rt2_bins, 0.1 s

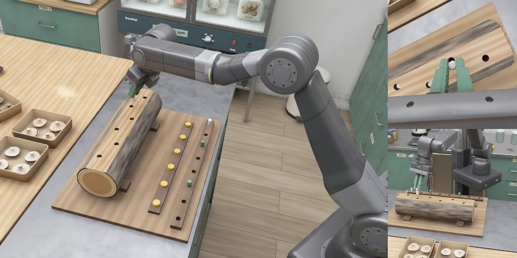R 255 -730 187, 11 -40 -91, -97 -26 0, 10. Camera 773 69 838, -54 -55 -64, -76 65 9

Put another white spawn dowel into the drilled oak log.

0 129 127 128 128 128 128 255
